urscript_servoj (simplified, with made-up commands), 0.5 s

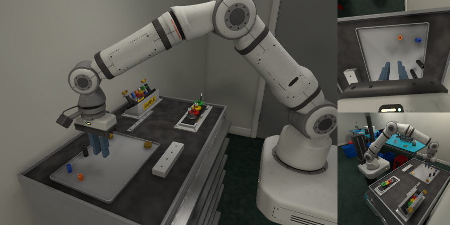R joints -30 39 77 0 64 -59, 608 313 60, 0 -1 -100, 100 -2 0, 21. Torso joints 517. Base. Camera 207 726 457, 36 -81 -46, -92 -40 -2
servoj([-0.5214, 0.6874, 1.3391, -0.0053, 1.1201, -1.0252])
rq_move(206)
set_torso([0.517])
set_base([0.000, 0.000, 0.0000])

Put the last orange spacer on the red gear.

servoj([-0.5878, 0.8656, 1.0626, -0.0021, 1.2128, -0.9608])
